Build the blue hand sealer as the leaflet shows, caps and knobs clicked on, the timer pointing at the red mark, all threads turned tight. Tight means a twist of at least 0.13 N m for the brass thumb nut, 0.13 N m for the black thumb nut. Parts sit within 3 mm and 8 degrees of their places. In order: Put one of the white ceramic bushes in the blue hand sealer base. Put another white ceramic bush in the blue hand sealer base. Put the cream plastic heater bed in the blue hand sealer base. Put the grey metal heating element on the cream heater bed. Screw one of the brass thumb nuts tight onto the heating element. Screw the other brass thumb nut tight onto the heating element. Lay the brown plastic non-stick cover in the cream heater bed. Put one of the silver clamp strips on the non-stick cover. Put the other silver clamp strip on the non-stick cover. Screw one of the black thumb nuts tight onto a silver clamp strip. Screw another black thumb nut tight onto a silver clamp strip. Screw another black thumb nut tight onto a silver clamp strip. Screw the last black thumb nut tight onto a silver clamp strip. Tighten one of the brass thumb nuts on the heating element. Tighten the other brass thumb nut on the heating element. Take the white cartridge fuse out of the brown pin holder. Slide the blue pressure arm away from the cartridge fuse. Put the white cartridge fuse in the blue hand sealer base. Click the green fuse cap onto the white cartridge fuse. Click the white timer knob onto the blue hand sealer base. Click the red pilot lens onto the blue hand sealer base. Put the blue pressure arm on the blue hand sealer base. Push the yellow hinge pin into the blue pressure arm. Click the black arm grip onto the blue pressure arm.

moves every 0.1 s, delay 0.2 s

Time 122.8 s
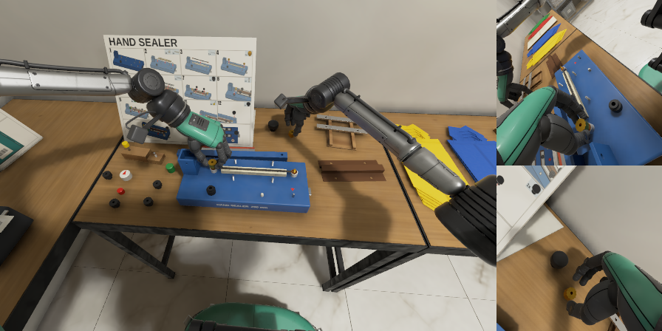C552 R537617379500600500481500598033t515523624i524571625m506571625r490540566l479539559e584571281 L476606337499600502405499531015t516469624i523438625m507439625r490459557l478459551e403524290 E504543

L501500499500531500500t499501500i500499500
L500500499500512501500t499501500i500498500m500498500
L499500499t499501499i500497500m500497500
Lt500502499i500497500m500496500
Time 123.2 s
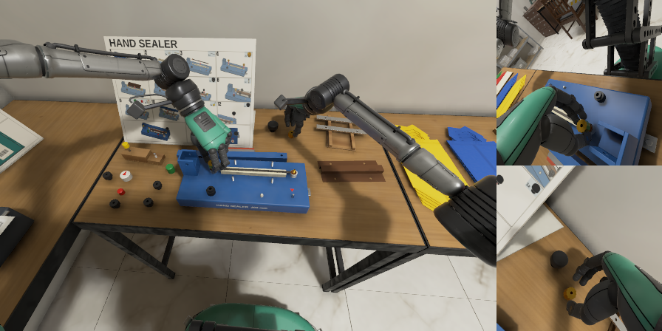C552 R536617379500600500481500598033t515523624i524571625m506571625r490540566l479539559e584571281 L477606337500600502429499570020t516472625i523437625m507438625r491459557l478460552e414524297 E504543

Lt500502499i500499500
Lt500501500r500500501l500500501e502498501
L500500500500487500500i500499500m500498500r499501502l500500503
L500500500500466500500t499500501i500498501r499501506l501501503
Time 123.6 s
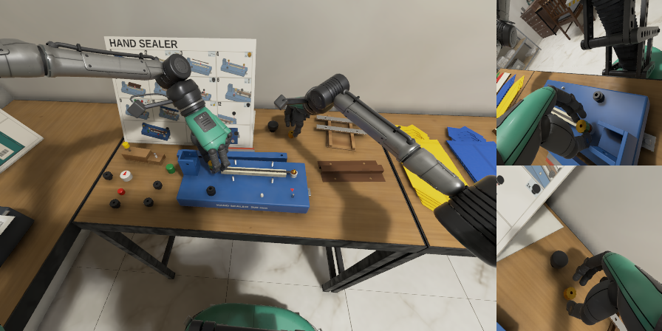C552 R536617379500600500481500598033t515523624i524571625m506571625r490540566l479539559e584571281 L477606336500600502429498570024t516474624i523435625m507434625r491459557l478460552e415523297 E504543

L499499500500450499500r500501504l501501506e468484478
L498499500500446499500r500500503
L499499500500445499500i500499500r500500502e477479477
L501500499500445500500r500500502l500500502
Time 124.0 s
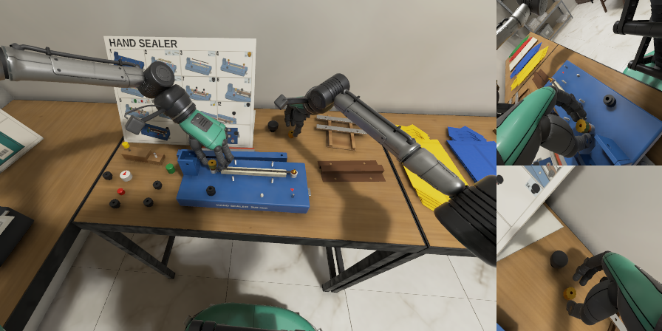C552 R537617379500600500481500598033t515523624i524571625m506571625r490540566l479539559e584571282 L476606337499600502400499509026t515474625i523433625m507432625r490460563l479461558e405518290 E504543

L502499499501452499500r500500502
L500499500501463500500r500500502
L498499501501475500500e529466500
L499499501500488500500r500500501
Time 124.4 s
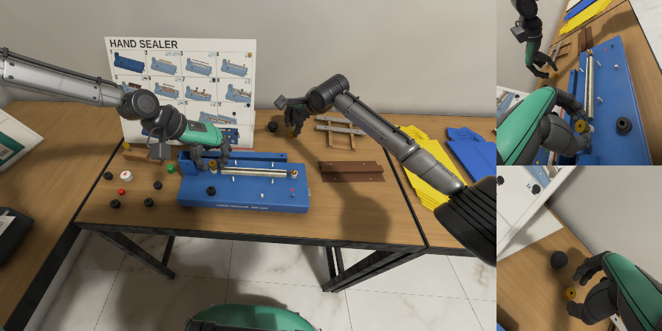C552 R536617379500600500481500598033t515523624i524571625m506571625r490540566l479539559e584571282 L477606337500600502412501453027t515474625i523432625m507432625r490460565l479461560e408502286 E504543

L500499500
hold
hold
hold
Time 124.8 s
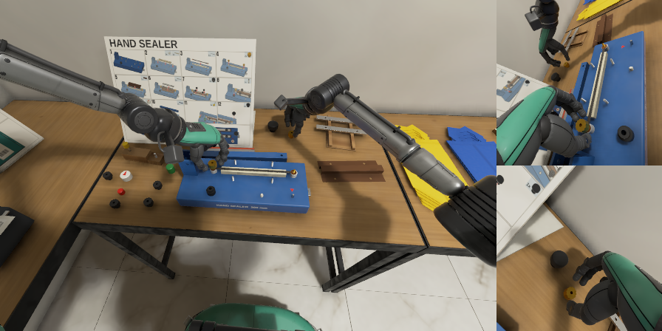C552 R537617379500600500481500598033t515523624i524571625m506571625r490540566l479539559e584571281 L477606337500600502417501444027t515474625i523432625m507432625r490460566l479461560e412498286 E504543

hold
hold
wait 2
Le495504499
Le490508498
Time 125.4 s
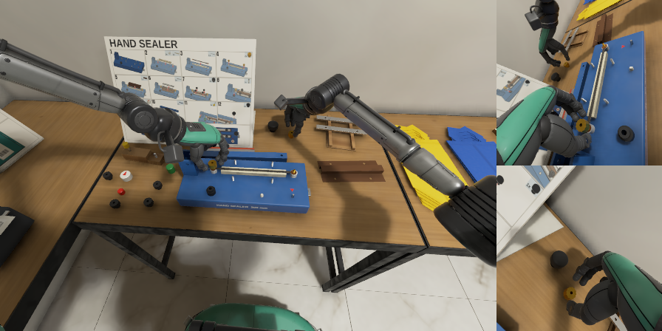C552 R536617379500600500481500598033t515523624i524571625m506571625r490540566l479539559e584571281 L477606337500600502417501444027t515474625i523432625m507432625r490460566l479461560e411498286 E504543

L500500499e486512498
Le482516497
L501499500e478522496
L500500500500498500500e478523495
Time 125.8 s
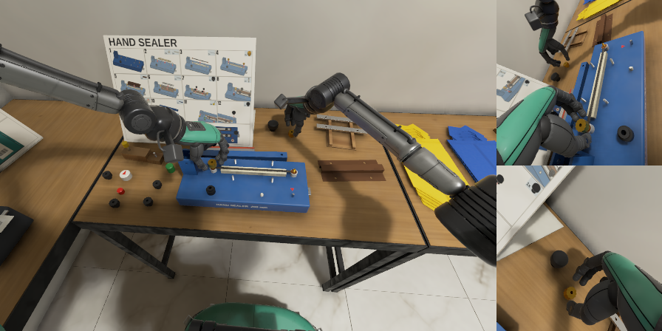C552 R537617378500600500481500598033t515523624i524571625m506571625r490540566l479539559e584571281 L477606337500600502417501444027t515474625i523432625m507432625r490460566l479461560e406502284 E504543

L500500499500491500500e486515496
L500500499500485500500e488513496
L501500499500481500500
L501499500500480500500
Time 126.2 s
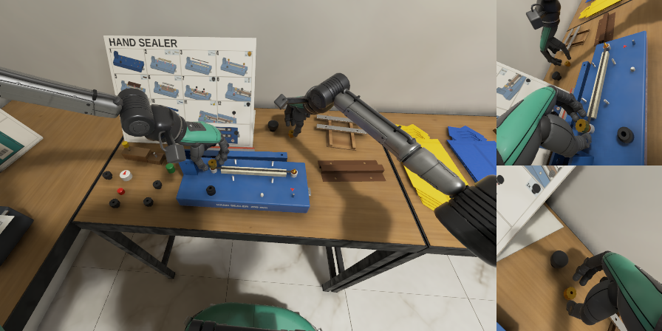C552 R537617378500600500481500598033t515523624i524571625m506571625r490540566l479539559e584571281 L477606336499600502422501437027t515474625i523432625m507432625r490460566l479461560e400510283 E504543

L500500500500474500500
L500500501501465500500t500498500m500501500e503510507
L500499501501458500500t500493500i500505500m500505500
L502498500501456500500
